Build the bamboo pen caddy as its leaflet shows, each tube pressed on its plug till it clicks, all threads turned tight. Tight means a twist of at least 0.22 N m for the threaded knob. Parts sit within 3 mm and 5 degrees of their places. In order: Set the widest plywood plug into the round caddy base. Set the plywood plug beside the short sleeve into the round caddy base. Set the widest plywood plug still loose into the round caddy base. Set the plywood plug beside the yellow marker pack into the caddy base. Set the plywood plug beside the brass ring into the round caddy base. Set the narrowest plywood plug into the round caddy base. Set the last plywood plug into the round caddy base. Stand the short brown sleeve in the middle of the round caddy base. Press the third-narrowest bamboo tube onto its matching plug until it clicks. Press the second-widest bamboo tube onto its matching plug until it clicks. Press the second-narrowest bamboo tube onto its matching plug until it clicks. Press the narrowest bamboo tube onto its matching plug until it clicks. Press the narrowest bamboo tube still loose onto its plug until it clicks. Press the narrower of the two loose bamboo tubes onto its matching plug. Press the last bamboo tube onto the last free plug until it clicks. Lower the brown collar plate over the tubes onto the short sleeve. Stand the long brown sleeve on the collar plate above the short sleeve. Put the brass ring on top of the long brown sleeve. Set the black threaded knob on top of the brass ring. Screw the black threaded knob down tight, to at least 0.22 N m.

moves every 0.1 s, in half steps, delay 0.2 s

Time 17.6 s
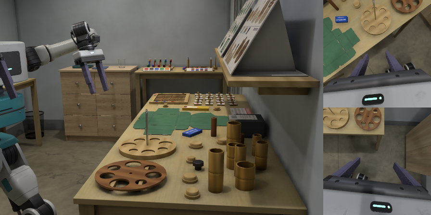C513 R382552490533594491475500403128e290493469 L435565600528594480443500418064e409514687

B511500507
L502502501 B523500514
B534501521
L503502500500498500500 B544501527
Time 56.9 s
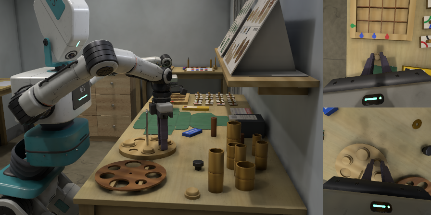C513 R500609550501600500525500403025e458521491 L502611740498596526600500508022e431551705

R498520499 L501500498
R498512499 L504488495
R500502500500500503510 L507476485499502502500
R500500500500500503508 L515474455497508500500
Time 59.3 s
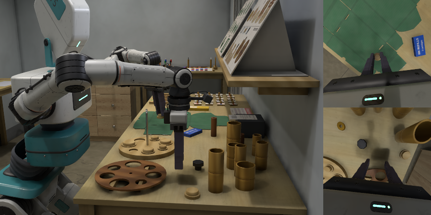C513 R514603494500600501490500400057e446527464 L497601638514598513566501425022e446536693

R523498404498518499500 L472496400497532503500
R519498425498514499500 L470496402497532503500
R514500449498510499500 L473496402499532502500
R508500472 L474496400499530502500e538474430
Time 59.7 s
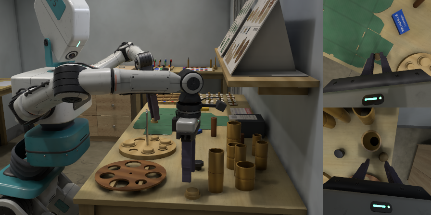C513 R519603472499600501477501403057e445533460 L491600615515598508546501411022e456530683

R503500490 L473496399496530502500e533476426
L473496402496532502500e532482425
L473498402499532502500
R500500500 L474500400499532502500
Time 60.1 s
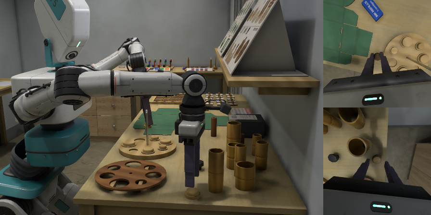C513 R520603466500600500474500404057e446535460 L485599593515599504524500403022e465524667

L477502400499532502500
L477502400499532502500
L477504400499532502500
L479510404497530500500
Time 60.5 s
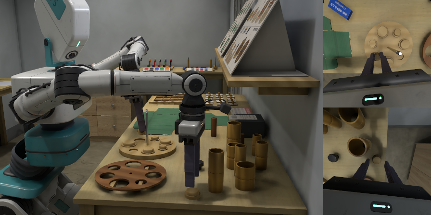C513 R520603466500600500474500404057e446534460 L479599571514599501499501400022e471523647

L483516412497526500500
L489520436497520500500
L493524462499512502500
L497518485500506500500
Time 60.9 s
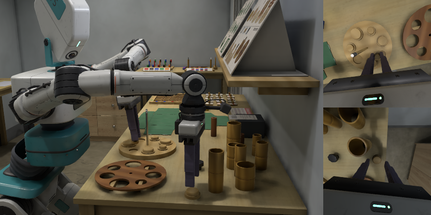C513 R520603466500600500474500403057e446534460 L475602551513599497478500402022e474525628

hold
L500502500
hold
hold
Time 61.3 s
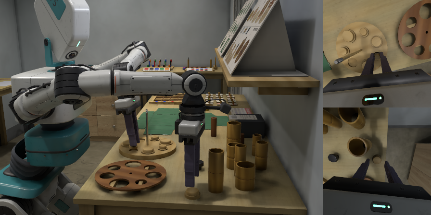C513 R520603466500600500474500403057e446534460 L474605547513599497474500404022e475527623

hold
hold
hold
L497498500
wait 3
R500512500 L500504500
R500524500 L497506500
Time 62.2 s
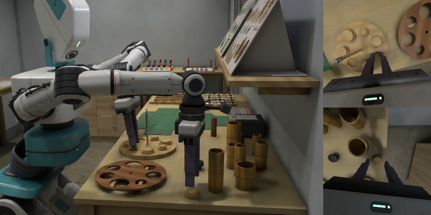C513 R520603466500600500474500403057e446534460 L474605547513599497474500403022e475527623

R502534501 L497508500
R502534501 L500508500
R500526500 L503508500498500499500
R500518500500500500464 L503506500497500495500
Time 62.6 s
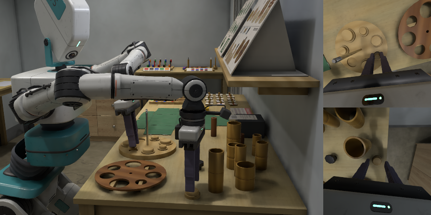C513 R521607467500600500474500403057e446536459 L474606547513599497474500404022e475527623

R500510500 L503506500496500489500
R500502500 L500506500496500486500e488480498
L497508500498500487500
L497512500499500492500
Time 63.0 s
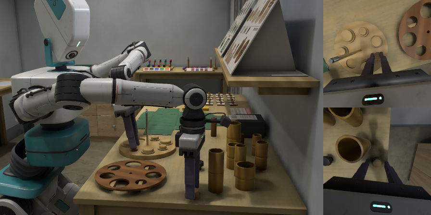C513 R521612467500600500474500403057e446538459 L474607547518598495474499404022e475527624

L497518500500500497500
L499524502500500500500
L499522502
hold
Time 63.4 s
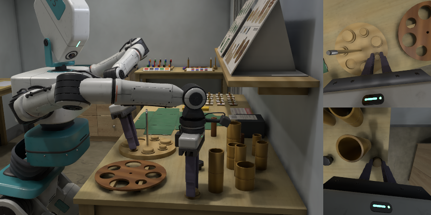C513 R520611467500600500474500403033e446538459 L474608547525597493474500403022e473524623

hold
hold
L499508502
L499500502500500503510
L499498502500500503508
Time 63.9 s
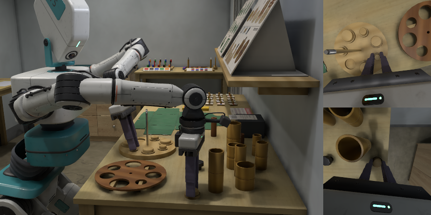C513 R520612467500600500474500403033e446538459 L474608547526596493474500403022e473524623

hold
L500496500500500500500
L500496500
L496486502
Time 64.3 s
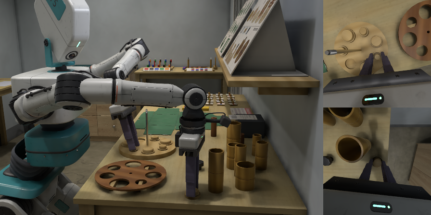C513 R521612467500600500474500403033e446538459 L474608547525597493474500403030e473524623

R499498502 L495476506
R498486506 L501472524500496500500
R493472515 L511474546500490500500
R478468542 L523478556500488497500
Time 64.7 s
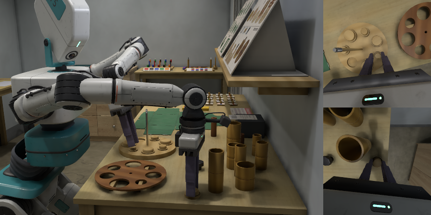C513 R520611467500600500474500403033e446538459 L473604549525597493474500403030e473523624

R462472570e478468495 L537482552500488497514
R452480585 L561484533500492494500
R450486591502498501500 L583484513499496492500
R448490592 L597488500499500489500
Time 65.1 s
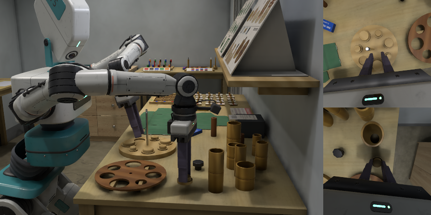C513 R514605478501600500474500403033e443533458 L480600560527596494483499402030e472520635

R447490594502498501500 L603490498498504487500
R446490595 L605494502497506485500
R447492594e502472520 L604498510497508485500
R447494594502498501500 L603500514496510483500
